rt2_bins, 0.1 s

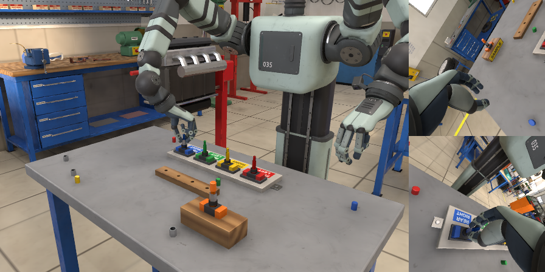R 411 -146 62, 0 0 -100, -85 52 0, 6, tips 11 31 104, 20 49 105, 5 51 105, -8 34 51. L 433 348 152, -1 0 -100, -96 26 1, 22, tips 12 -22 105, 20 -56 105, 5 -56 105, -9 -34 55. Base. Camera 1074 538 411, -70 -63 -34, -67 74 0

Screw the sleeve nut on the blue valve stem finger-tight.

0 127 128 128 128 129 86 255 128 128 128 128 128 128 128 128 128 128 128 128 128 128 128 128 128 128 187 128 128 128 128 128 128 128 128 128 128 128 128 128 128 128
